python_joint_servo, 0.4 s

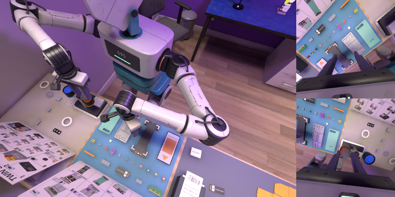R joints 121 27 -98 109 -62 87 60, 372 -72 208, 0 0 -100, 32 -95 0, 44. L joints 98 53 -82 126 -78 99 -130, 351 200 147, 0 0 -100, -39 -92 0, 72. Torso joints 303. Base. Camera 495 387 826, -41 -27 -87, -58 81 2
right.servo_j([2.109, 0.465, -1.719, 1.894, -1.087, 1.523, 1.055])
right.gripper.move(0.044)
left.servo_j([1.706, 0.934, -1.435, 2.196, -1.361, 1.720, -2.261])
left.gripper.move(0.072)
torso.move(0.303)
base.move(0.000, 0.000, 0.000)

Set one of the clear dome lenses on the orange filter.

right.servo_j([2.097, 0.461, -1.723, 1.907, -1.097, 1.505, 1.069])
right.gripper.move(0.039)
